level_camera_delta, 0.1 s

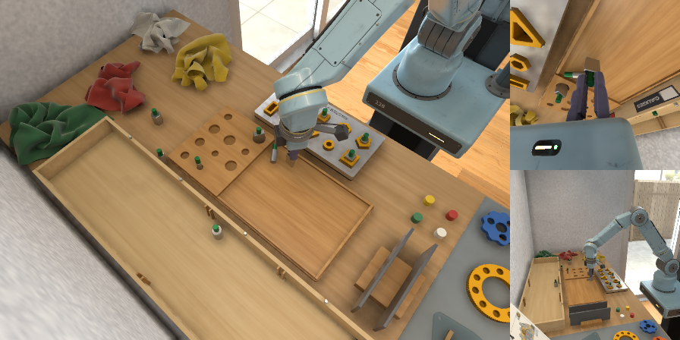R 65 655 417, 0 100 0, 15 0 -99, 11. Base. Camera 737, -3 87 50, 100 3 0

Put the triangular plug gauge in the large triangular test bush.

R509491518500521500489 B500500500
